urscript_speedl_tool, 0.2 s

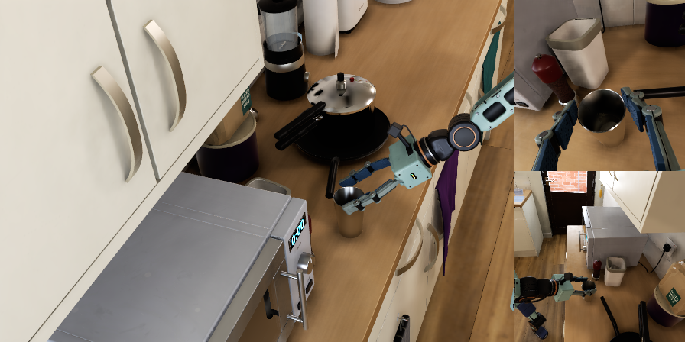R 88 1038 1133, -85 53 2, 2 -1 100, 70. Camera 1152, -8 64 77, 99 12 0

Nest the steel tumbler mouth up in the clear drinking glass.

speedl(in_tool([0.000, 0.000, 0.000, 0.00, 0.00, 0.00]), a=5)
rq_move(144)
